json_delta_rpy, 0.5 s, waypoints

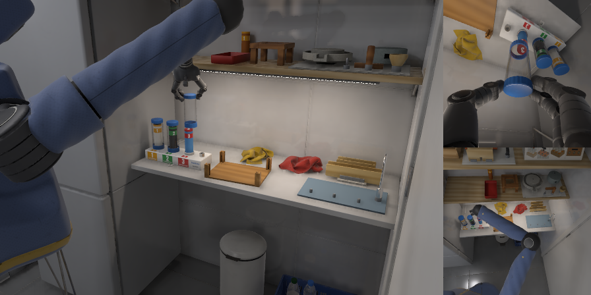R 839 248 336, 38 40 -83, -72 69 0, 47, tips 0 -34 176, 15 36 178, -15 34 177. Base. Camera -45 -1044 652, 60 73 -34, 77 -64 0

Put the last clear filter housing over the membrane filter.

{"arm": {"position": {"x": -1.9, "y": 13.9, "z": 3.1}, "rotation": {"roll": 0.2, "pitch": -0.1, "yaw": 0.1}, "grip": 0.21, "thumb": {"thumb_x": 0.0, "thumb_y": 28.1, "thumb_z": -9.1}, "index": {"index_x": 0.0, "index_y": -25.5, "index_z": -8.0}, "middle": {"middle_x": 0.0, "middle_y": -21.5, "middle_z": -6.0}}, "base": {"forward": -0.3, "left": 0.4, "turn_left": 0.0}}
